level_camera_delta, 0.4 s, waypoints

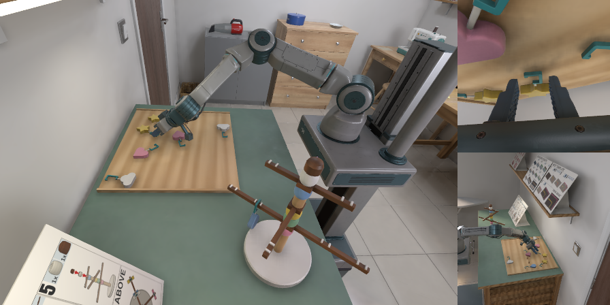R -248 559 778, -62 72 33, -47 0 -88, 36. Base. Camera 597, 5 64 77, 100 -8 0

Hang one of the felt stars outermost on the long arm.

R492513504500500501500 B500500500
